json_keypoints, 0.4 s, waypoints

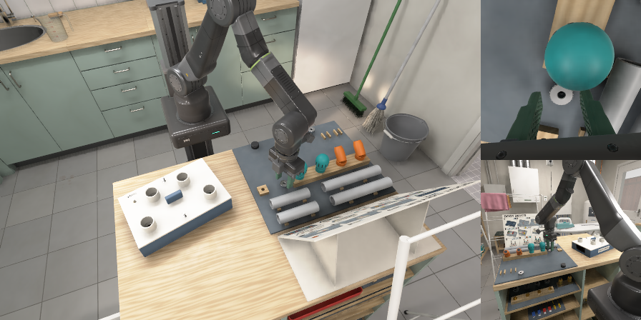R 570 189 41, 0 0 -100, 94 33 0, 41. Base. Camera 1084 -108 800, -64 19 -74, 33 94 -5
{"arm": {"points": [569.4, 188.6, 161.5, 541.0, 178.4, 41.4, 598.4, 198.8, 41.6]}, "base": [0.0, 0.0, 0.000]}

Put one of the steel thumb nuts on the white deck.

{"arm": {"points": [569.6, 189.0, 142.1, 541.2, 178.8, 22.1, 598.5, 199.1, 22.2]}, "base": [-0.1, -0.1, 0.000]}
